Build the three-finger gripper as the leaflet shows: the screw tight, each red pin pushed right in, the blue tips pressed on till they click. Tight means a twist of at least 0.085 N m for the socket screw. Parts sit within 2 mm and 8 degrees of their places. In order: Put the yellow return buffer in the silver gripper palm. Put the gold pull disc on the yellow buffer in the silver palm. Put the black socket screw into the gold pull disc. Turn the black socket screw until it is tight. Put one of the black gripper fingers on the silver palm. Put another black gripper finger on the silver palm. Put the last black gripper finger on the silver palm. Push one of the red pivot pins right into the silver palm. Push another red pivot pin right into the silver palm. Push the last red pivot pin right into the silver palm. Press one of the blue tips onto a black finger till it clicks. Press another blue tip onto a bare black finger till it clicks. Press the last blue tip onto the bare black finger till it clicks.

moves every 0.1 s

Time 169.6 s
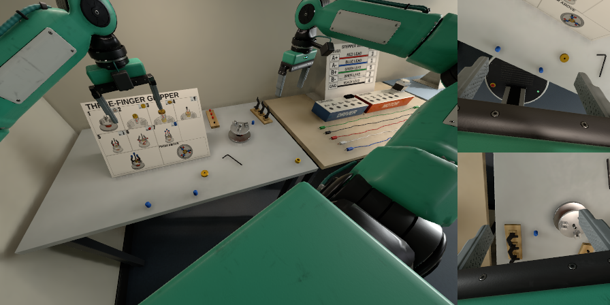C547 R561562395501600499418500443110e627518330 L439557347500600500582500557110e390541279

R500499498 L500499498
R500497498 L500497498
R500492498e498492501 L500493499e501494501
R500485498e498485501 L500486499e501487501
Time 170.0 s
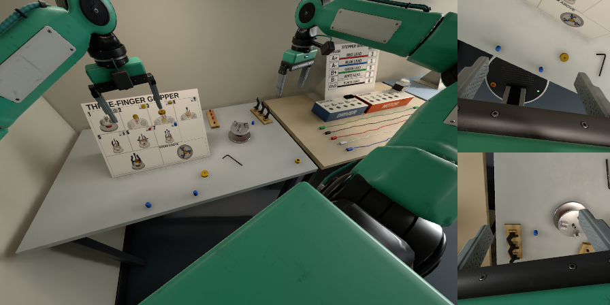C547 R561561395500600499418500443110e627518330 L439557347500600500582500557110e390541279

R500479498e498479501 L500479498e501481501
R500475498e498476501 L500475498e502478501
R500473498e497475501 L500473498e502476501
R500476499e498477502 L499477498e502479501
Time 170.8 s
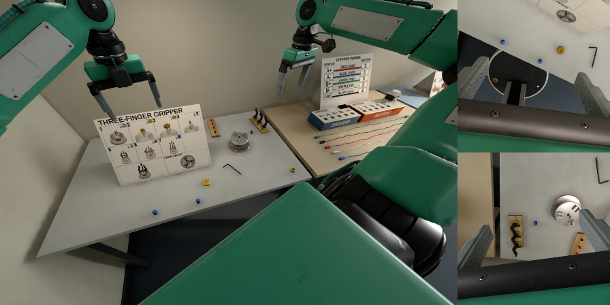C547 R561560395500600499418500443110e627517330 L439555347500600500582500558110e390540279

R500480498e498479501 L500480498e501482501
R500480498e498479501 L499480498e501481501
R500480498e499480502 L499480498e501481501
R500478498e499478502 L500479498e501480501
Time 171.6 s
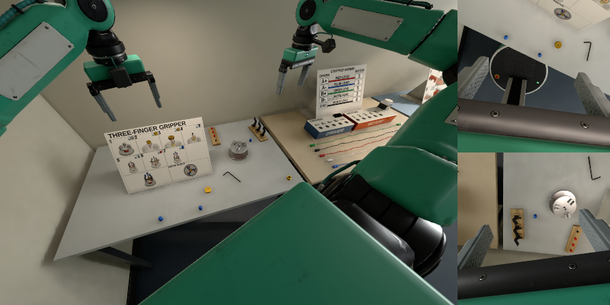C547 R561560395500600499418500443110e627518330 L439555347500600500582500557110e390541279

R500487498e500483502 L500487499e500485501
R500493498 L500493499
hold
hold
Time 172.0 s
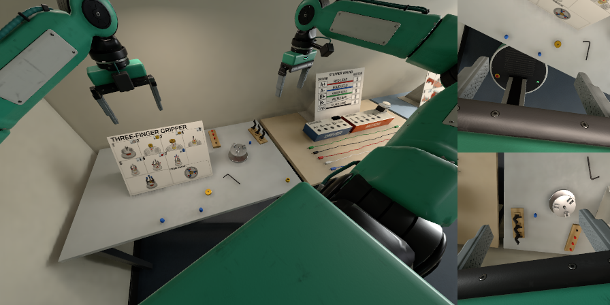C547 R561562395500600499418500443110e627518330 L439557347500600500582500558110e390541279

hold
hold
hold
B500497507
B501492520
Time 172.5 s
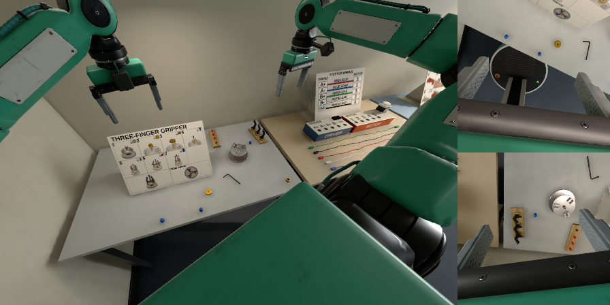C547 R561562395500600499418500443110e627518331 L439557347500600500582500557110e390541278

B502486536
B504481549
B505476560
B505473569
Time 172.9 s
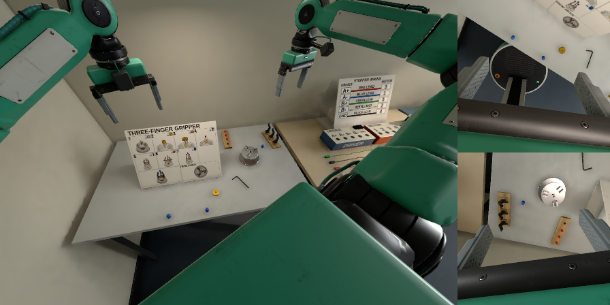C547 R561562395500600499418500443110e627518331 L439557348500600500582500557110e390541279

B505472574
B506472575
B506472572
B505475565
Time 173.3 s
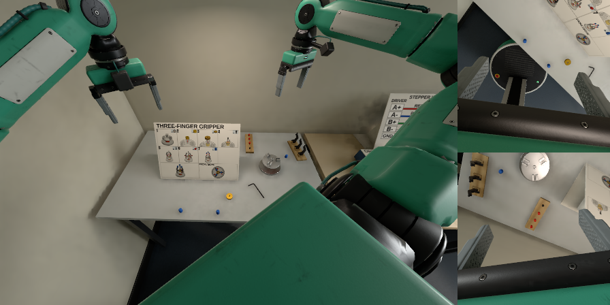C547 R561562395501600499418500443110e627517330 L439557347500600500582500558110e390541279

B504479555
B503484543
B502489528
B501495513
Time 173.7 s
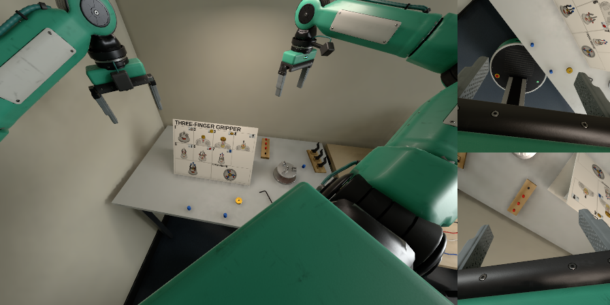C547 R561562395501600499418500443110e626517331 L439557347500600500582500557110e389541278

hold
hold
hold
hold
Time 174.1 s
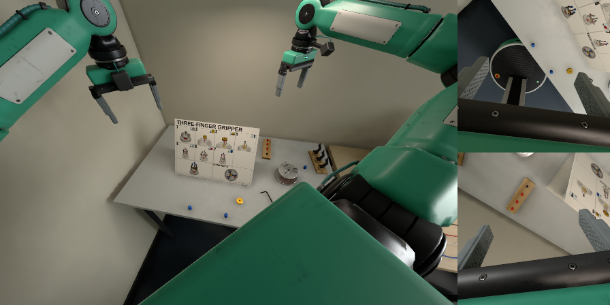C547 R561562395500600499418500443110e627518330 L439557347500600500582500557110e390541279

hold
R503504493500500500460
R507509487500500500460
R509513484500498500460
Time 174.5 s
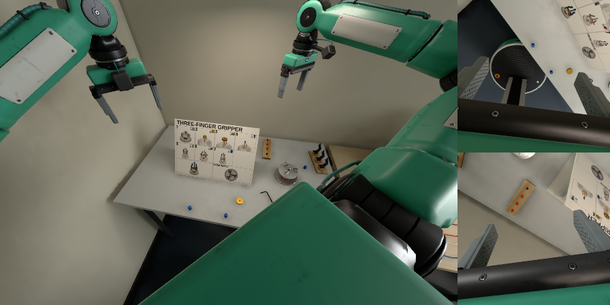C547 R562564393500600499418500443087e630522329 L439557347500600500582500557110e390541279

R510513484500497500460e512536500
R509513484500497500469e511539500
R508513485500496500500e509532498
R507512485500495499500e509509490
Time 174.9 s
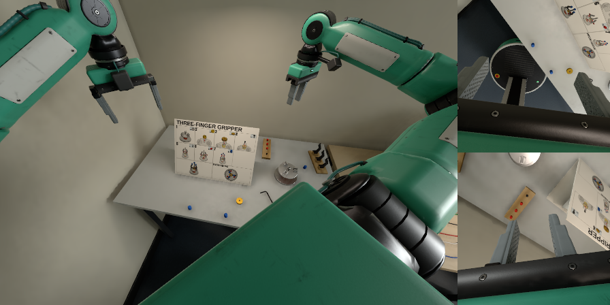C547 R565569388500600499420499440038e634537328 L439557347500600500582500557110e390541279

R510517478501493499500e511477474
R517526469500490499500e514460459
R522533462500487500500
R524538460500484500500
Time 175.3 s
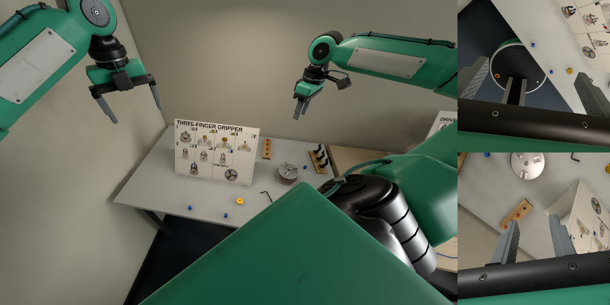C547 R572581377501600500430500429038e640524313 L439557347500600500582500558110e390541279

R525540460500483500500
R525540460500482500500
R524539459500481500500
R524539458500481500500
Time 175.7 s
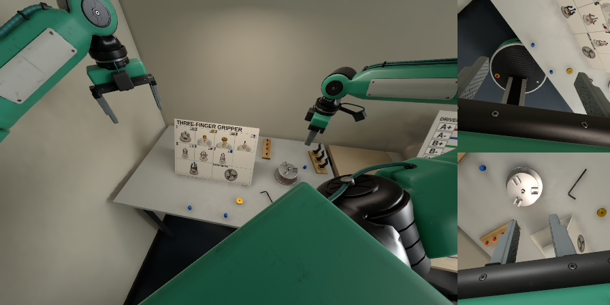C547 R583598360500600500451500413038e643515295 L439557347500600500582500557110e390541279

R524539458500481500500
R525539459500480500500
R525539459500480499500
R525540459500481499500
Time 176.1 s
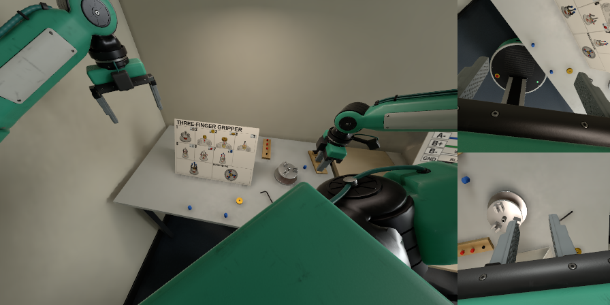C547 R593615344500600500477500403038e643510282 L439557348500600500582500558110e390541279

R524540459500481500500e499496486
R524539459500482500500e500498489
R524539459500482499500e500499494
R525539459500483499500e500501500
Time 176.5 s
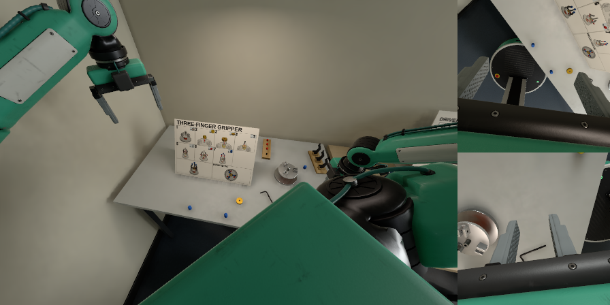C547 R604632327500600500504500400038e643509277 L439557348500600500582500558110e390541279

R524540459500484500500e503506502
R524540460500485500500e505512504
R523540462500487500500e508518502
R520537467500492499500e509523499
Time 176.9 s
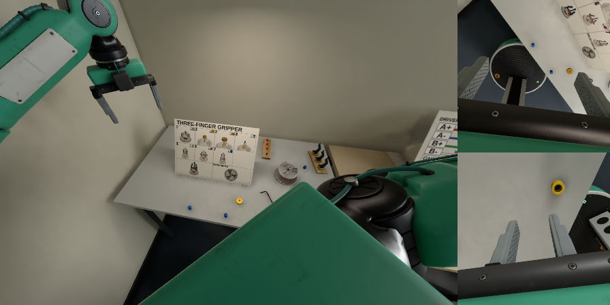C547 R613647313500600500524500403038e645513277 L439557348500600500582500557110e390541279

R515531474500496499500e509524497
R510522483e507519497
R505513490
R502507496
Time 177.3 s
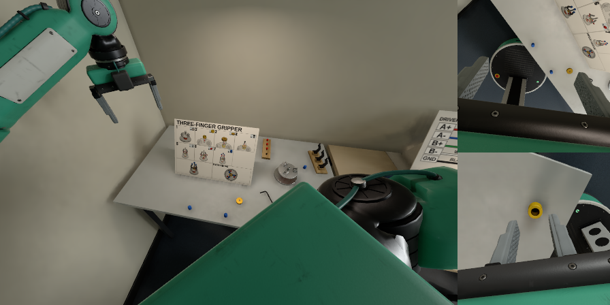C547 R619659303500600500529500404038e648521276 L438557348500600500582500557110e390541279

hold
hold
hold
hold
